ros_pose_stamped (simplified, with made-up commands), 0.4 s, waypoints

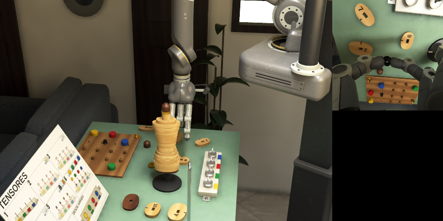R 428 85 133, 1 0 -100, -52 85 0, 10, tips 0 -18 158, 30 100 173, 0 15 160, -30 101 174. Base. Camera -520 1336 981, 56 -69 -45, -78 -63 -1
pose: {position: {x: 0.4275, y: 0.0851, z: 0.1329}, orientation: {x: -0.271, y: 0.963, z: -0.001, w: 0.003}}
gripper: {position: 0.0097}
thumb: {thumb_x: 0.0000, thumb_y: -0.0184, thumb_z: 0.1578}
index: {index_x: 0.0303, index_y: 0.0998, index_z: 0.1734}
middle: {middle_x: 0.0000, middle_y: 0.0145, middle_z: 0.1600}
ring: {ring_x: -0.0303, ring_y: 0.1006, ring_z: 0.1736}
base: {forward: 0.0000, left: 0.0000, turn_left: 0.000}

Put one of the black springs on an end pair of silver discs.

pose: {position: {x: 0.2886, y: 0.1135, z: 0.1179}, orientation: {x: -0.244, y: 0.970, z: 0.003, w: 0.000}}
gripper: {position: 0.0000}
thumb: {thumb_x: 0.0000, thumb_y: -0.0162, thumb_z: 0.1570}
middle: {middle_x: 0.0000, middle_y: 0.0105, middle_z: 0.1581}
ring: {ring_x: -0.0303, ring_y: 0.1003, ring_z: 0.1738}
base: {forward: -0.0002, left: 0.0000, turn_left: 0.000}
